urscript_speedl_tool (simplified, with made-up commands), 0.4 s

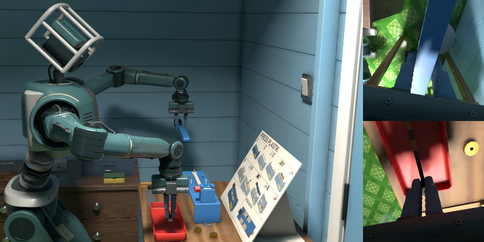R -27 602 1432, 1 100 0, 99 -1 11, 7. L 5 505 2187, 0 100 -1, 99 0 12, 25. Base. Camera 1477, 0 21 98, 100 -2 0

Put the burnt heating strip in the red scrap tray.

right: speedl(in_tool([-0.010, -0.007, 0.045, 0.00, 0.00, 0.00]), a=5)
right: rq_move(254)
left: speedl(in_tool([0.000, 0.000, 0.000, 0.00, 0.00, 0.00]), a=5)
left: rq_move(255)
set_base([0.000, 0.000, 0.000])
